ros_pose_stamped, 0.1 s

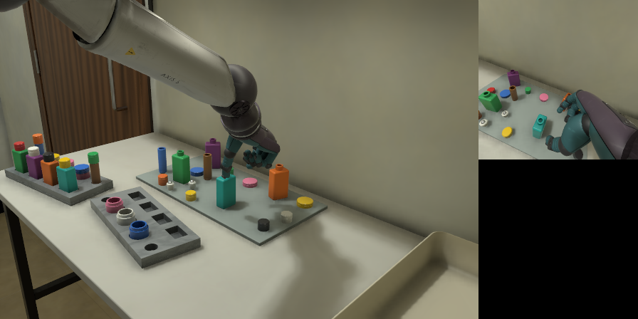R 620 -57 105, 2 39 -92, 100 -7 -1, 32, tips 15 14 124, 15 79 125, 6 43 74, -10 40 66, -22 39 60. Base. Camera 32 -572 430, 70 61 -37, 66 -75 1
pose: {position: {x: 0.6197, y: -0.0571, z: 0.1047}, orientation: {x: -0.717, y: -0.668, z: -0.146, w: 0.140}}
gripper: {position: 0.0322}
thumb: {thumb_x: 0.0151, thumb_y: 0.0140, thumb_z: 0.1243}
index: {index_x: 0.0147, index_y: 0.0790, index_z: 0.1252}
middle: {middle_x: 0.0061, middle_y: 0.0433, middle_z: 0.0743}
ring: {ring_x: -0.0101, ring_y: 0.0397, ring_z: 0.0655}
little: {little_x: -0.0215, little_y: 0.0387, little_z: 0.0596}
base: {forward: 0.0000, left: 0.0000, turn_left: 0.000}

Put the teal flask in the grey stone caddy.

pose: {position: {x: 0.6192, y: -0.0565, z: 0.1130}, orientation: {x: -0.734, y: -0.672, z: -0.071, w: 0.067}}
gripper: {position: 0.0325}
thumb: {thumb_x: 0.0144, thumb_y: 0.0134, thumb_z: 0.1243}
index: {index_x: 0.0147, index_y: 0.0795, index_z: 0.1252}
middle: {middle_x: 0.0061, middle_y: 0.0431, middle_z: 0.0742}
ring: {ring_x: -0.0102, ring_y: 0.0397, ring_z: 0.0657}
little: {little_x: -0.0213, little_y: 0.0388, little_z: 0.0596}
base: {forward: -0.0001, left: 0.0002, turn_left: 0.000}
